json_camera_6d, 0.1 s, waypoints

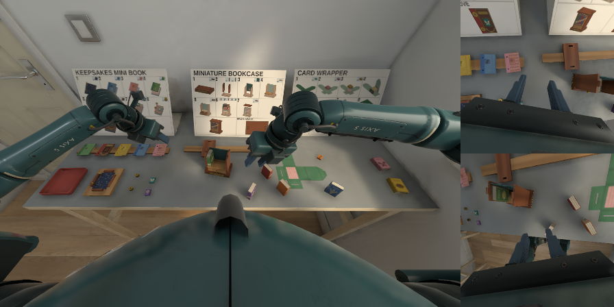R 73 27 459, -29 50 82, 95 2 32, 34. L -254 -54 550, 12 25 96, 96 23 -17, 44. Base. Head 0 50. Camera 541, 0 -65 -76
{"right": {"position": [0.073, 0.027, 0.459], "rotation": [-0.141, -0.867, 0.478, 0.947, 0.023, 0.322], "gripper": 0.034}, "left": {"position": [-0.254, -0.054, 0.550], "rotation": [0.260, -0.942, 0.212, 0.958, 0.226, -0.175], "gripper": 0.044}, "base": [0.000, 0.000, 0.000], "head": [0.000, 0.868]}

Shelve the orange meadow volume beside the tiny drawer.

{"right": {"position": [0.126, 0.045, 0.463], "rotation": [-0.251, -0.883, 0.396, 0.920, -0.091, 0.381], "gripper": 0.034}, "left": {"position": [-0.254, -0.054, 0.550], "rotation": [0.256, -0.942, 0.218, 0.960, 0.222, -0.171], "gripper": 0.044}, "base": [0.000, 0.000, 0.000], "head": [-0.004, 0.868]}
